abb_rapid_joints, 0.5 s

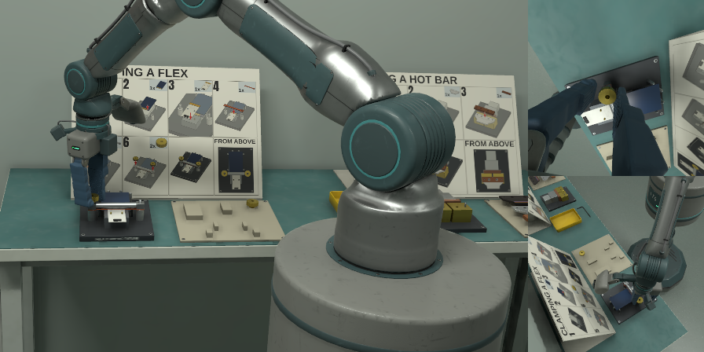R joints -36 60 72 -6 47 167, 604 384 62, 7 -5 -100, 80 -59 9, 32. Torso joints 286. Camera -1053 498 727, 90 -25 -34, -24 -97 7
MoveAbsJ [-35.5,59.9,71.6,-6.5,46.6,166.5], vmax, fine, tool0;
g_MoveTo 31.5;
Set_torso [285.8];

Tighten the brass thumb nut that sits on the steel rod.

MoveAbsJ [-35.1,59.7,72.0,-2.0,43.5,106.7], vmax, fine, tool0;
